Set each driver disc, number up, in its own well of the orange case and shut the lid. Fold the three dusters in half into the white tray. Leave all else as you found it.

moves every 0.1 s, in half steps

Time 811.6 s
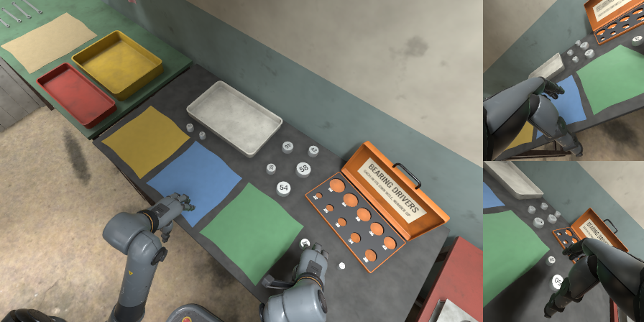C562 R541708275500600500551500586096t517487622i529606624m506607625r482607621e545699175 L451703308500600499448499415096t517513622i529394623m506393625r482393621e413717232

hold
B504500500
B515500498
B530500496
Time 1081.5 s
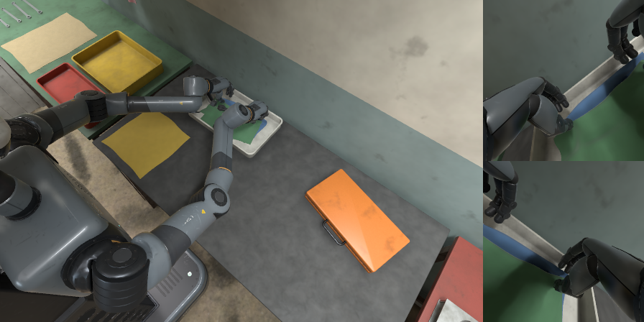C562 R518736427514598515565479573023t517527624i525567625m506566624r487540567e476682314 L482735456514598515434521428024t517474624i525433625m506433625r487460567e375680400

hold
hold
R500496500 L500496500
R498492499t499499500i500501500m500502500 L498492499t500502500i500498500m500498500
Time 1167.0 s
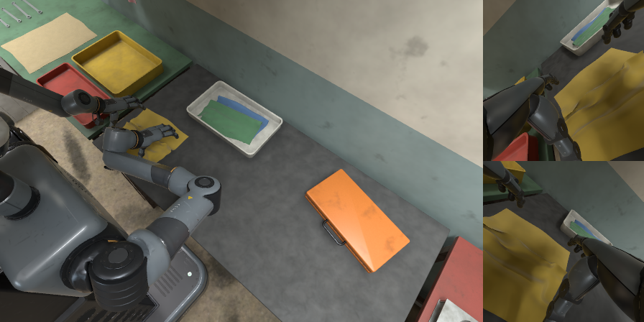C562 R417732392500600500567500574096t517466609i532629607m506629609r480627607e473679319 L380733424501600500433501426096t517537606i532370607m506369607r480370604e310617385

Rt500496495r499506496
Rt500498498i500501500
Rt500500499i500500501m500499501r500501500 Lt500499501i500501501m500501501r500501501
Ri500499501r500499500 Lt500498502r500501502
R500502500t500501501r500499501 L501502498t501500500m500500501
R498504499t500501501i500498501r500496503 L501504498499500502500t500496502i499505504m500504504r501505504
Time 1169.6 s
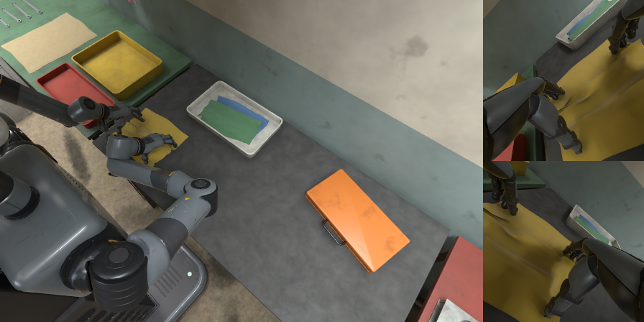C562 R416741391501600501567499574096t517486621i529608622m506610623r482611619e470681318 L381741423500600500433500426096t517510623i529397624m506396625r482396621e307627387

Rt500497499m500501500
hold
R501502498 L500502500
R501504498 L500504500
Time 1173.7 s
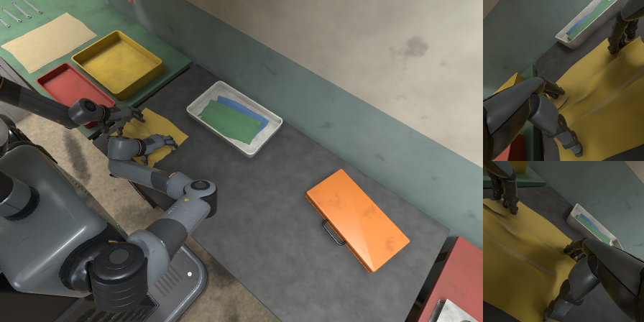C562 R416743391500600500567499574096t517482619i530611620m506612622r481612618e470682318 L381742422500600501433501426096t517513622i529396624m506392625r482393621e307629387

R500504500
hold
R500504500
R500502500 L498502499m500500499
hold
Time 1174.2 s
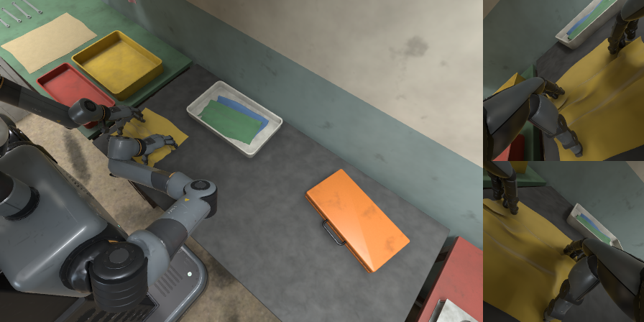C562 R416743391500600500567500574096t517482619i530611620m506612622r481612618e470682318 L381742422500600501433501426096t517513622i529396624m506392625r482393621e307629387

Rt500500499
L498502499m500501500
hold
R500502500
L500504500m500502501
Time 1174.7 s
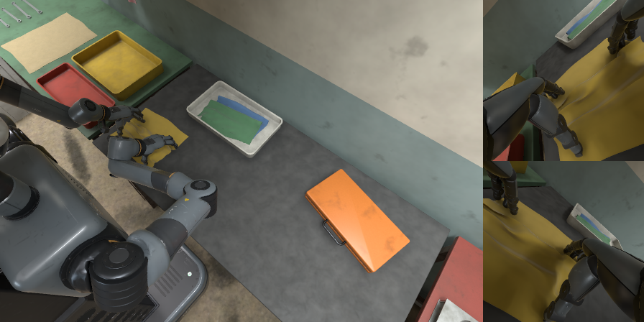C562 R416743391500600500567500574096t517481618i530611620m506612622r481612618e470682318 L381743422500600500433500426096t517513622i529396624m506392624r482393621e307629387

hold
R500504500
Rt500500501 Lm500502501
hold
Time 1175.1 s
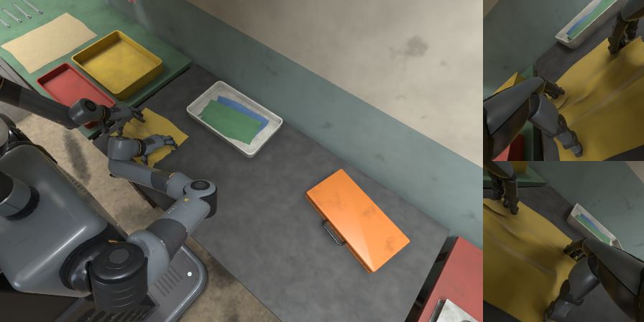C562 R416743391500600500567499574096t517482619i530611620m506613622r481612618e470682318 L381743422500600501433501426096t517513622i529396624m506392624r482393621e307629387

hold
R500504500 L497502500m500502501
R500502500
L498504499
Rr500501500 Lt500499501i500499500m500504501r500501500
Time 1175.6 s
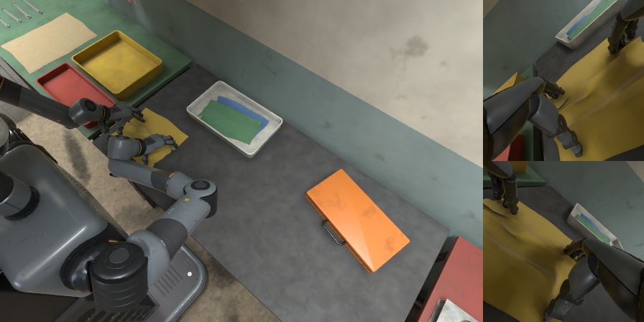C562 R416743391500600500567500574096t517482619i530611620m506612622r481612618e470682318 L381742423500600501433501426096t517513622i529396624m506393625r482393621e307629387

R500504500t500497498i500502498m500502498r500503499 L498504499t500504499i501495498m500499500r500497498
R500506500t500499499i500501500m500500499r500501500 Lt500502499i500498499m500503501r500501500
Rt500494497i501505497m500505497r500504497 L498506499t500505497i501495497m500497498r500496498
Rt500496497i500501499m500502499r500501499 Lt500503498i500498499m500499499r500499500
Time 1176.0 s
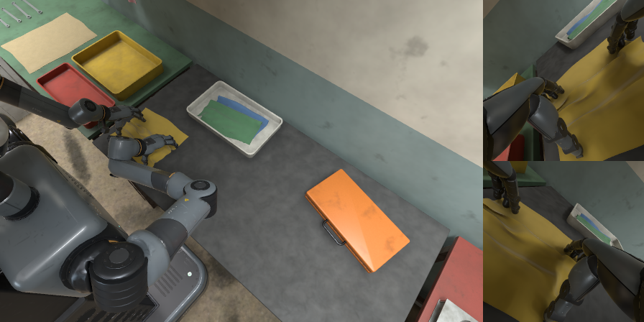C562 R416744391500600500567500574096t517481618i530613620m506614621r481614617e470682318 L381743422500600501433501426096t517515621i529393623m506393624r482392620e307629387

R500506500t500491496i501505497m500506497r499505496 L498506499t500506497i501494497m500492496r499494497
Rt500494497i500502499m500502499r500502499 L499506502t500503499i500497499m500494498r500497499
R500504500t501489496i501506496m500506496r499506496 Lt500506497i501493496m500488494r499493495
Rt500492496i500500499m500500499r500501500 L499504502t500501499i500497498m500491496r500498499
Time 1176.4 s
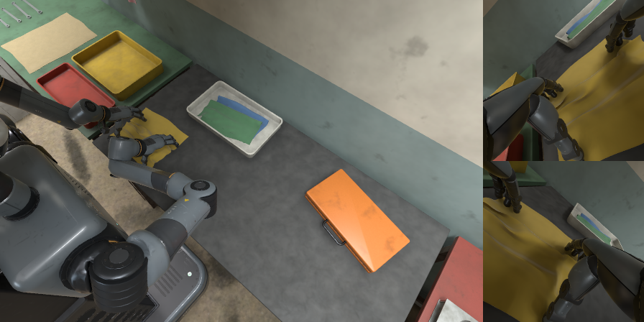C562 R416744391500600500567500574096t517475616i530617617m506619618r481618614e470683318 L381743422500600501433501426096t517520618i530387620m506386621r481387618e307630387

R500506500t500490493i501506495m500505495r499505496 L500504500t500505497i501495496m500491494r499494496
Ri500502498m500502498r500502498 L500504500t500507497i500498498m500500499r500498499
R498504499t500492490i501507495m500507495r499506495 L500504500t500508496i501495496m500498498r499494496
Rt500498497i500502499m500503499r500502498 L498504499t500510494m500501500r500497498
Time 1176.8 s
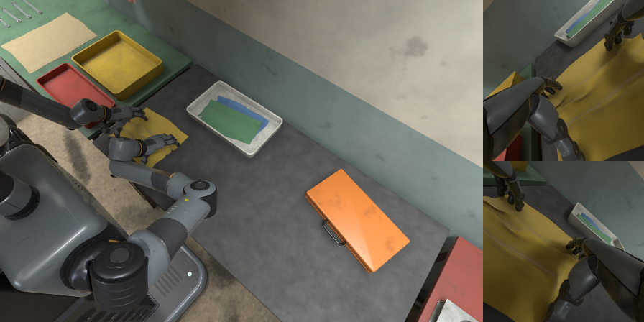C562 R416745391500600500567500574096t517465609i531622613m506623614r480623611e470683317 L381744423500600500433500426096t517526616i530383617m506380616r481382615e307631387

R500504500t500499497i501506495m500506495r499506495 L498506499t500508493i501493495m500495496r499493495
R500506500t500501500i500503497m500503497r500504497 L500506500t500511490i500496497m500497498r500497497
R502508501t500498499i501506495m500505495r499506495 Lt500508491i501495496m500494496r499495495
R500506500 L502504501t500509489i501493494m500492494r499492493
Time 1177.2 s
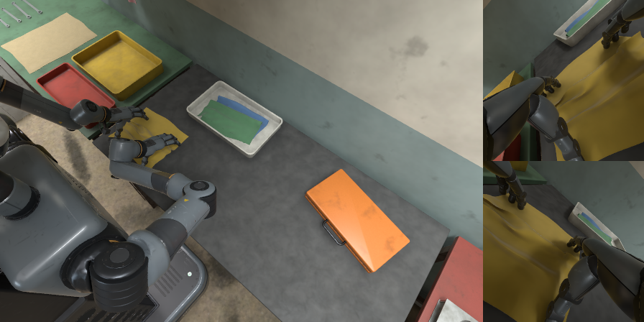C562 R416746391500600500567499574096t517465607i531627609m506628610r480628606e469683317 L381745422500600500433499426096t517532610i531377612m506376614r480376610e306631387

R500506500t500498499 Lt500505495m500492493r499493494
Rt500499499 L500502500t500505496m500495495
L500502500m500498498
hold
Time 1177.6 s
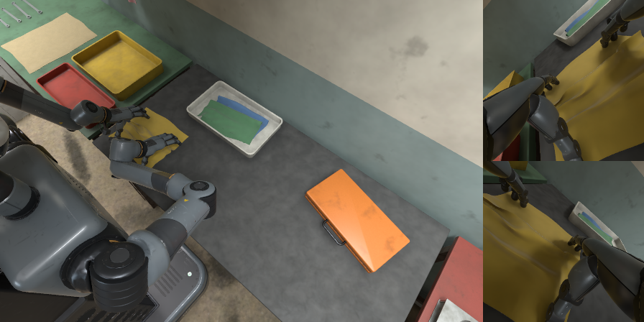C562 R416747391500600500567500574096t517463606i532630607m506631608r479631604e469683317 L381746422500600500433500426096t517535607i532371607m506369607r480370604e306632387

Rt501499499
hold
hold
R500500497497498500500 L500500500499500502500
R500498497494498505500 L502500501494500505500
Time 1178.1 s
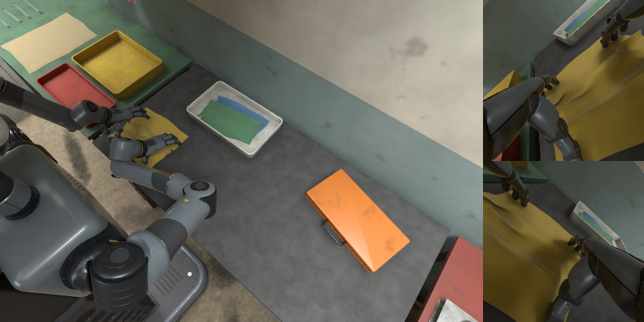C562 R416746391499600498567502575096t517463606i532630607m506631608r479631604e469683317 L381746422499600499433498426096t517536607i532371607m506368607r480369604e306632387

R500496500493500507500 L502498501493500507500
R502496501493500507500 L501498498493500507500t499502499
R502500501494500505500t499500500 L500500500494500505500
R500504500m500501500 L498504499
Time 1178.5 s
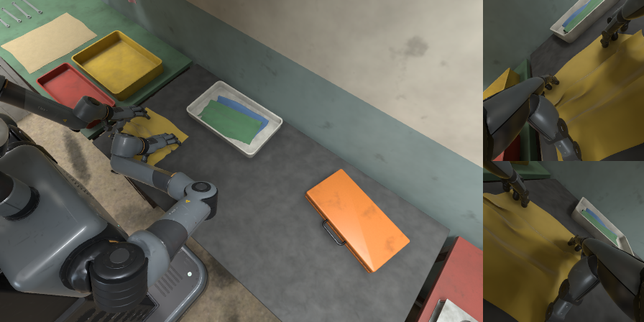C562 R416746391495600494566508574096t517463606i532630607m506631607r479631604e470683317 L381745422495600494433492426096t517536607i532371607m506368607r480369604e307632388

Lm500501501
Lt500501499
R502506501 Lm500502502
L500504500m500502502
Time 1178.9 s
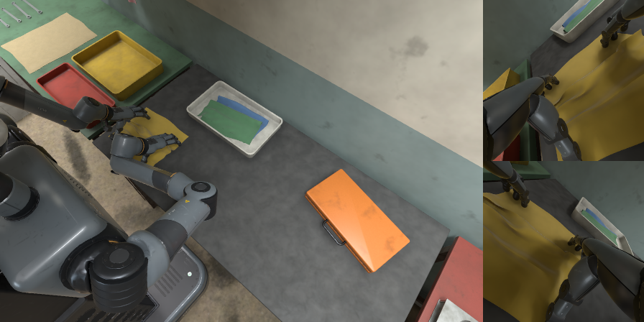C562 R416746391495600494567507574096t517463606i532630607m506632607r479631604e470683317 L381745422495600495433493426096t517537606i532370607m506368606r480369604e307632388

R503504502 L502506501
R506504505m500499501 L504506505m500503502
R509506509 L507506507
R510506510 L507506510
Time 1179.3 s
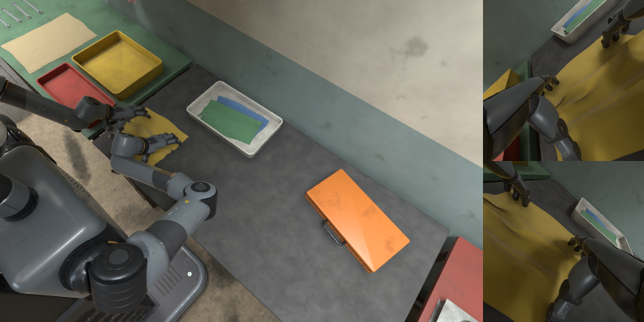C562 R416746391495600495566507574096t517463606i532630607m506629608r479631604e470683317 L382745423496600495433493426096t517537606i532370607m506372608r480369604e307633388

R511506513 L509506511m500499501
R512506514m500502500 L512508514m500497500
R514508515m500503500 L513508517m500495500
R514508515 L511508515m500494499
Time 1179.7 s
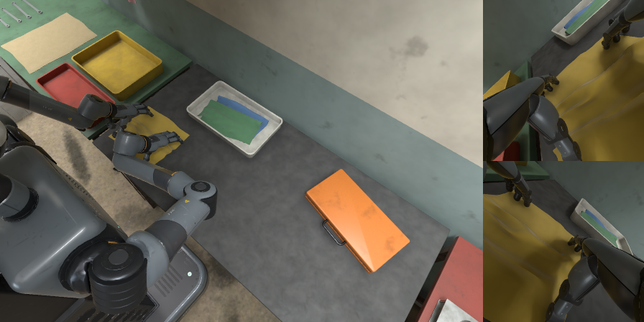C562 R418746393496600495566507574096t517463606i532630607m506629608r479631604e470683317 L384745426496600495433494426096t517537606i532370607m506372609r480369604e307635389

R515506516 L511508515m500494499
R515506516m500504499 L512508518m500494498
R517508515 L513506519m500495498
R517508515 L514506518
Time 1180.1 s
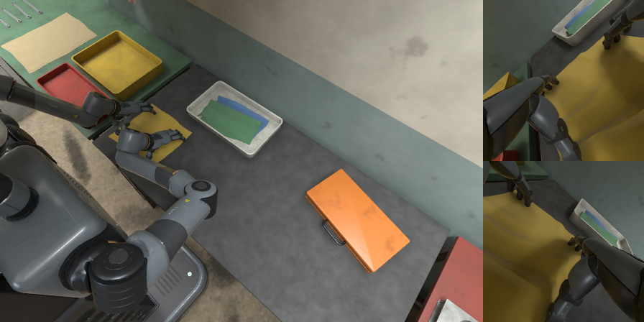C562 R420746396496600495566507575096t517463606i532630607m506631607r479631604e470682318 L387745429495600495433493426096t517537606i532370607m506367607r480369604e308638390

R517506515 L513506517
R515506513 L513506517
R514506515 L512506514
R514506515 L512506514m500499500
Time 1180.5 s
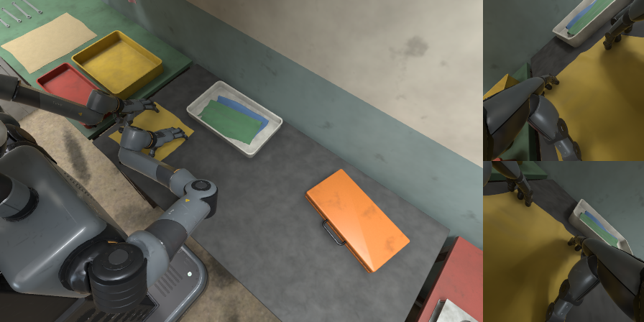C562 R422746398495600495566507574096t517463606i532630607m506632607r479631604e470682318 L390746432495600495433493426096t517537606i532370607m506367607r480369604e309640391

R513506512 L511508515
R512506511 L511508515m500500499
R512506511m500501500 L509508511m500499500
R512506511 L507506510m500499500
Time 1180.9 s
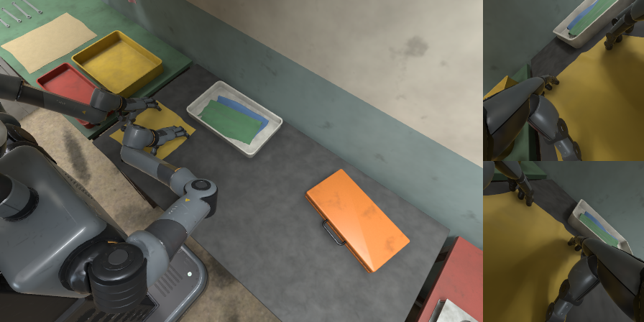C562 R424746400495600495566507574096t517463606i532630607m506632607r479631604e470681318 L392746434495600495433493426096t517537606i532370607m506369607r480369604e310642392

L504506508
hold
R505506504
Rm500501500
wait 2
R503504502 L500504503
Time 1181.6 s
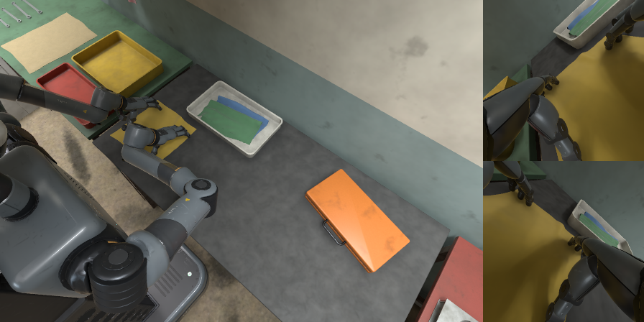C562 R424746401495600495566507574096t517463606i532630607m506631607r479631604e470681318 L392746435495600495433493426096t517537606i532370607m506369607r480369604e310643393

R503500502 L500500503
R505490504 L502492501498498503500
R503478502t500501501i500497502m500499501r500498501 L500480500499498502500t500499500i500501501m500501501r500501501
R504466501501502498500i500498502r501494505 L497466498501498498500t500499501r501506505
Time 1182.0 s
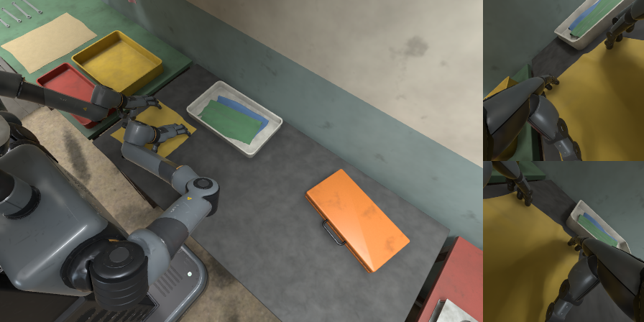C562 R425743401495600494567508574096t517463607i532629607m506632608r480630605e471681318 L392743435495600494434492426096t517536607i532371607m506368608r480370605e310641393

R506458502505502496500t500507505i500495504m500496502r501493506 L492456497505500496500t500493505i500504503m500504502
R505460504506500495500t500503501m500496503r500498502 L494460495506500495500t500497502m500504503r500502502
R506466505505500494500t500504503i499495504m500494505r500497502 L495468496505500494500t500496503i499505504m500506504r500503503
R506476505504500495500t500503504 L496478499t500498503i500504503m500505504r500502502
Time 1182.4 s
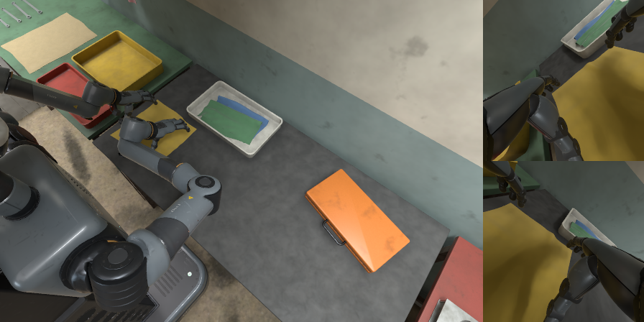C562 R427734402499600498567502574096t517468609i531624612m506627612r480625609e473678319 L391734435499600498434498425096t517532610i531375610m506373611r480375609e309632390

R503488502t500503502i500498501m500499500r500498502 L496488499501500498500t500497503i500501500m500501500
R502494501t500501501i500499501m500499501r500500501 L500494497t500491505i500504502m500502501
Rt500503501i500498501m500498501r500500501 Lt500500501i500501502m500501502
Rt500509505i500495503m500496502 L500500500t500495502i500502501m500502501
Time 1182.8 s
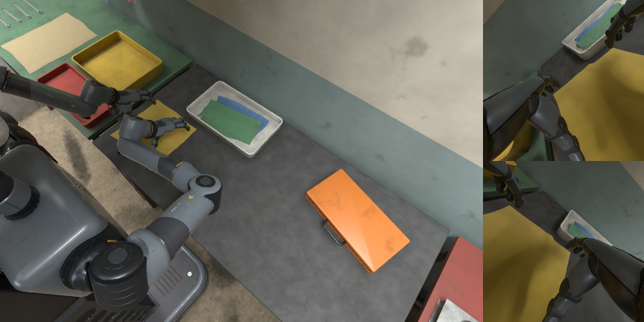C562 R427733402499600498567502574096t517471612i531622613m506624613r480624611e473678319 L391733434499600499434498425096t517527614i531378613m506376613r480376610e309630389

Rt500499500i500501500m500499501r500499500 Lt499490505i500505502m500504501
Rt500497500i500501500 Lt500503499i500499500m500501501
Rt500495498i500503498m500501500 Lt500504498i500499501
Lt500504499i500504504m500502503r501511505
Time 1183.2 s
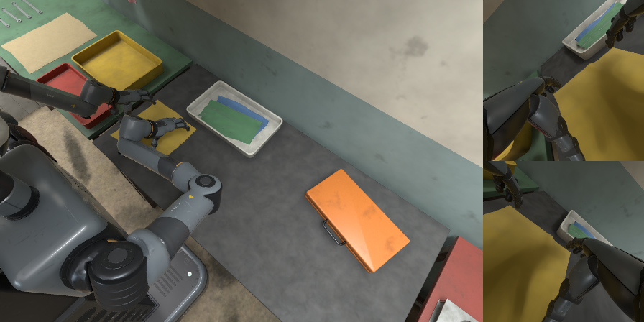C562 R427733403499600498567502574096t517470613i531622613m506624614r480623610e473678319 L391733434499600499434498425096t517527614i531378613m506377614r480377610e309630389

Lt500493504i499510507m500508506r505551503
Lt500487507i499513508m500513509r507578476
Lt500487506i499510506m500513508r505568458
Li499509505r502535454
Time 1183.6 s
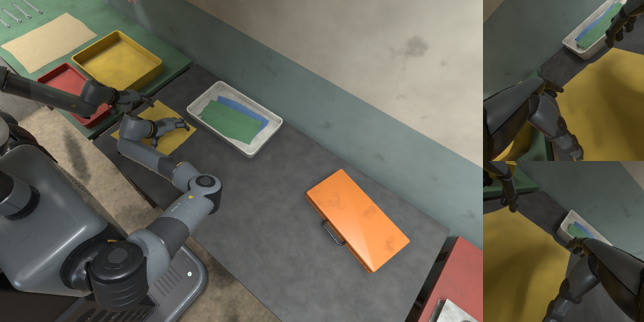C562 R427733403499600498567502574096t517470613i531623612m506624614r480623610e473678319 L391733434499600498434498425096t517515621i529391622m506390623r487456584e309630389

Li500504502
hold
Lr500500497
hold
Lr500500499
Rt500502502i500497503m500499501r500499501
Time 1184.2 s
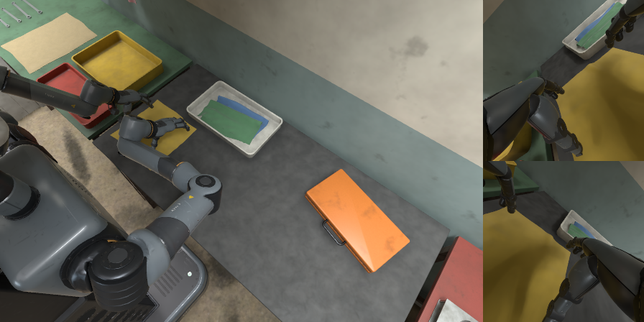C562 R427733403499600498567502574096t517470613i531623612m506624614r480623610e473678319 L391733434499600498434498425096t517512622i529394623m506393624r487460567e309630389

Rt500507505i499492507m500495504r502477507
Rt500513507i499487509m500489507r506437496
Rt500514507i498486508m500486509r506424471
Rt500511505i499490505m500488507r504443452
